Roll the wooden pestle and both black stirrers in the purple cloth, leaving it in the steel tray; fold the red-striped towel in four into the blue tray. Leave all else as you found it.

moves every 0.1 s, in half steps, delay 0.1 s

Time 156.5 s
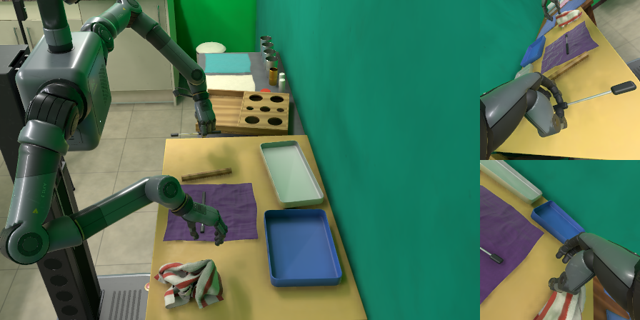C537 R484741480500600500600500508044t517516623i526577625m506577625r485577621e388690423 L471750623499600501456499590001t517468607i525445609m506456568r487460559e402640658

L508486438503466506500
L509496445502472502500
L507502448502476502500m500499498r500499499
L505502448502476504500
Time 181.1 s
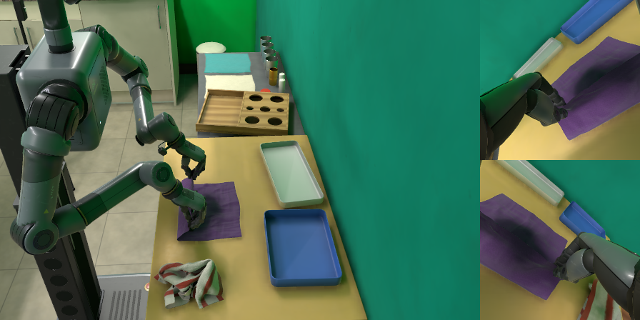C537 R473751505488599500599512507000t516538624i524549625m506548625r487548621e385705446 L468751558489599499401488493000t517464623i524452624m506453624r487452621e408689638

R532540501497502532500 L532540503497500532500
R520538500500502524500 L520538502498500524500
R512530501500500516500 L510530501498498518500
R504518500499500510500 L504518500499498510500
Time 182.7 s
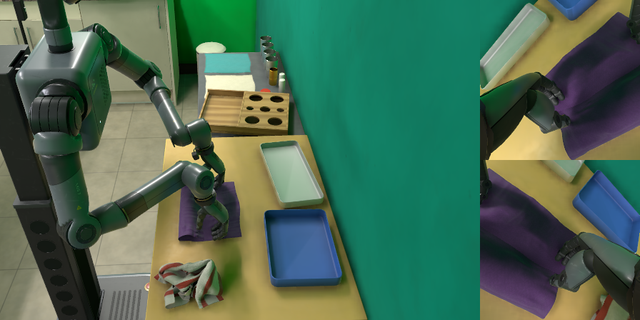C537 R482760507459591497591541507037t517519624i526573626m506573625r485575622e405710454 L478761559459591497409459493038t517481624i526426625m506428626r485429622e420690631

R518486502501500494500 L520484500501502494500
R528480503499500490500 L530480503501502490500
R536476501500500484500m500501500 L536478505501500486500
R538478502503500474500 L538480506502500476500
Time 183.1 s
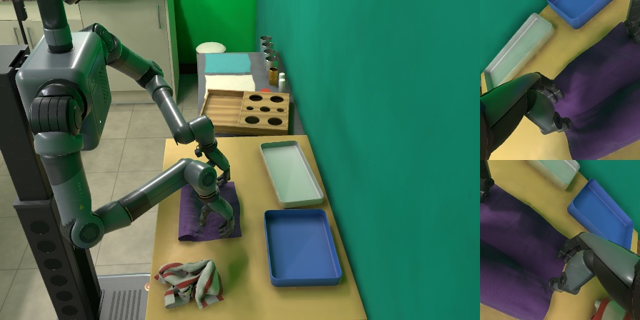C537 R488757507464593497593536507043t517517623i526576625m506577624r485577621e408710454 L483757559465593497407464493044t517484623i526423625m506423625r485423621e421689631

R536484501503500466500 L536484503503500466500e495496508
R534486501502498462500 L534488503504500462500
R532488501501498464500 L534490505503500464500
R524494502503500474500 L526494504503500474500
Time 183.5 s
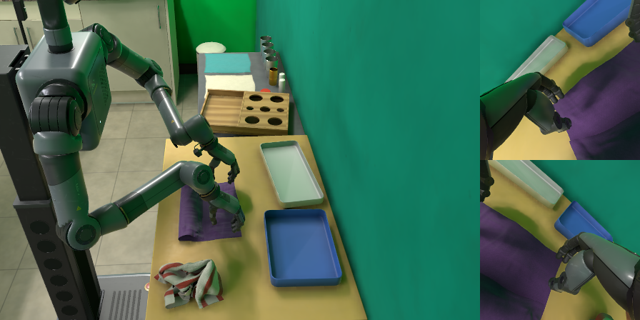C537 R497753507489599499599511508044t517517623i526576625m506577624r485577621e406709452 L492754560488599500401488493044t517484623i526423625m506423625r485423621e421688632

R516498502502500482500 L518496502502500482500
R508498501
L502500500
hold
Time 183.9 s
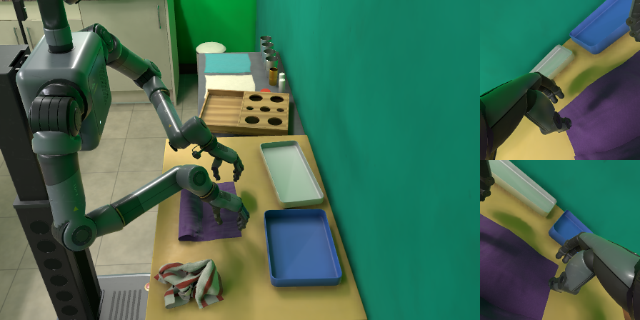C537 R500753508500600500600500508044t517517623i526576625m506577624r485577621e403709452 L496753560499600501400500493044t517484623i526423625m506423625r485423621e419689632

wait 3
R502510500 L498510500
R502520500 L498520502498500498500
R502530500 L496530502
R502536500 L496536502
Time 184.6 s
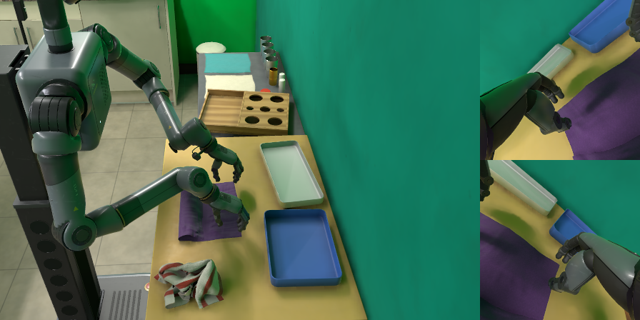C537 R500755508500600500600500508044t517517623i526576625m506577624r485577621e403709452 L496755560500600500400500493044t517484623i526423625m506423625r485423621e418690632

R502536500 L498536500500498500500
R500530500 L500532500
R500524500 L500526500
R500520500 L500518500e502500498
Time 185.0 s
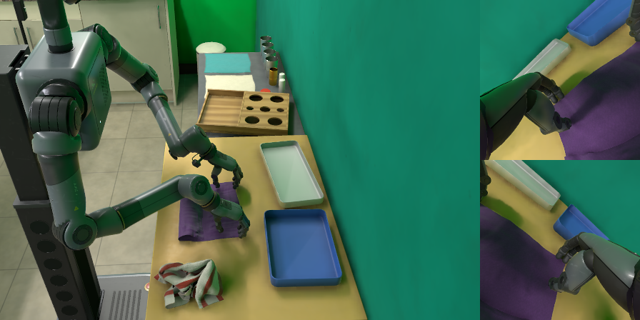C537 R501762508500600500600500508044t517517623i526576625m506577624r485577621e403710453 L495763561500600500400500492044t517484623i526423625m506423625r485423621e417693630

R498512500 L498512500
R498512500
R500512500500502502500i500501499
hold
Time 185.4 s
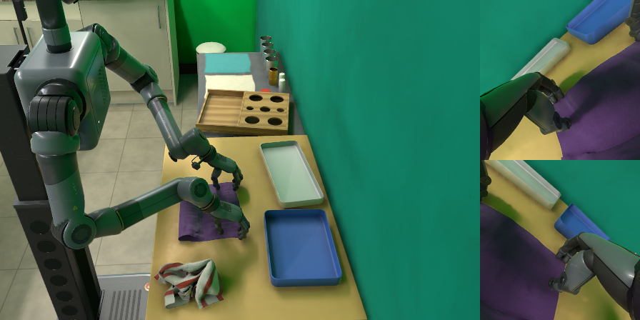C537 R501764508501600500600499508043t517517623i526576625m506577624r485577621e403710453 L495764560501600500400501492044t516483623i526423625m506423625r485423621e417693629

R498512500500500502500t500500501i500502500
Ri500501500m500499500r500499500 Lt501499501i500501500m500501500r500501500
R498512498t501504500i500496500m500496500r500495500 L498510502t500495500i500505500m500505500r500505500
R496512498t501504500 L494510501
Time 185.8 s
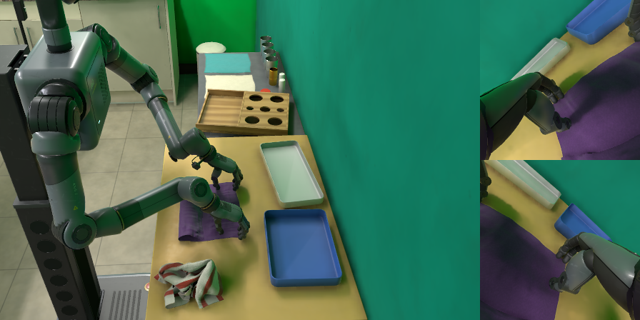C537 R501764508500600500600500507043t516518623i526577624m506577624r485577621e403710454 L495764560501600500400501492043t516483624i526424625m506423625r485423621e417693629

R494512497t501504500m500496500r500495500 L494512501t500495500i500505500m500505500r500505500
R492512497t501504500i500496500m500496500r500495500e493498491 L494510501t501495500i499505500m500505500r500505500
R492512497i500496500m500496500r500495500 L492510501i499505500m500505500r500505500
R492512497t500503500m500496500r500495500 L492512501t501496500i499506500m500505500r500505500
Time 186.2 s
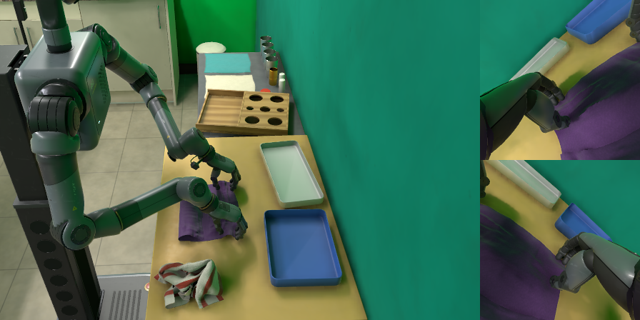C537 R499764508500600500600500507034t517522623i526572624m506572624r485571621e403710453 L494764560501600500400501492033t516479624i526429625m506430625r485430621e416693630

R492512499i500496500m500496500r500495500 L492512501t500496500i499506500m500505500r500506500
R492512499t500502501m500496501r500495500 L492512501500500502500t501496500i499506500m500505500r500505500
R492512497t500502501i500496501m500496501r500495500 L492512501t501496500i499506500m500505500r500506500
R492512497t501502501i500496500m500495500r500495500 L492512501t501496500i499506500m500505500r500506500
